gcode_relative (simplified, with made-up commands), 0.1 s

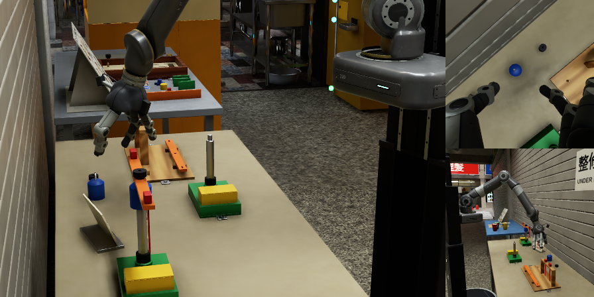R 524 -491 150, 22 -27 -94, -89 -44 -8, 82, tips 0 -53 176, 30 125 157, 0 51 178, -30 125 157. Base. Camera 1268 1161 714, -52 -80 -31, -84 55 -1

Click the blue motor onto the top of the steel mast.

G91 G1 X10.8 Y-7.1 Z-11.3 A-1.9 B0.6 C2.9 S82.0
